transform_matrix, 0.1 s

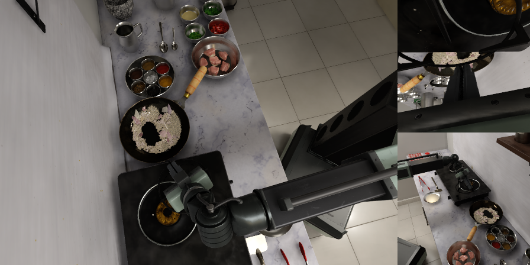R 515 -663 993, -27 -66 -70, 92 -38 0, 3. Camera 583 -528 1665, -28 -18 -94, -52 85 -1
matrix: 0.269 0.924 -0.272 0.515 0.650 -0.383 -0.656 -0.663 -0.711 0.000 -0.703 0.993; gripper: 0.003

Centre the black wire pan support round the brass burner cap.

matrix: 0.223 0.951 -0.215 0.573 0.671 -0.309 -0.674 -0.668 -0.707 0.006 -0.707 0.993; gripper: 0.001
